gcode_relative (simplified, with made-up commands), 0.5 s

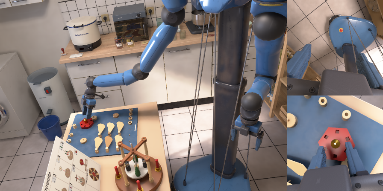R 447 -677 86, 43 -10 -89, -18 -98 3, 42. L 220 235 175, 0 0 -100, 0 -100 0, 94. Base. Camera 1005 470 1008, -56 -60 -57, -65 75 -14

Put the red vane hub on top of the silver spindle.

T1 G91 G1 X16.6 Y-4.3 Z-33.3 A-0.2 B0.2 C0.0 S41.7
